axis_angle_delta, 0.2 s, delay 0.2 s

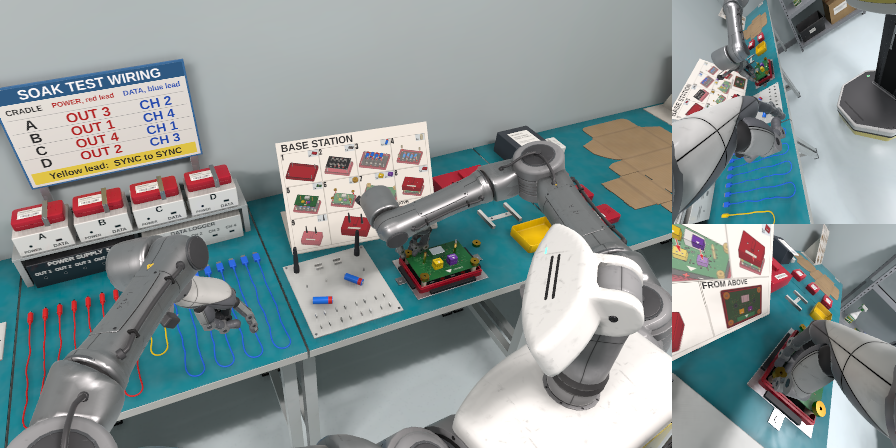R 641 -233 53, 0 0 -100, -3 -100 0, 14, tips 16 35 134, 26 66 135, 7 64 135, -11 44 68. L 512 323 230, 0 14 -99, -6 99 14, 0, tips 27 -85 102, 31 -119 131, 6 -44 70, -11 -41 63. Base. Camera -113 455 998, 65 -40 -65, -54 -84 -1

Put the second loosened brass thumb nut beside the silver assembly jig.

right position: 0.0 -0.2 0.0; rotation: 0.00 0.00 1.00 32.6; gripper: 0.0; thumb: 0.1 1.4 -0.5; index: -0.1 -0.8 -0.3; middle: -0.1 -0.8 -0.3; ring: 0.0 0.1 -0.5
left position: 0.0 0.0 0.0; thumb: 0.0 0.0 0.0; index: 0.0 0.0 0.0; middle: 0.1 0.0 -0.1; ring: 0.0 0.1 0.1
base: 0.0 0.0 0.0
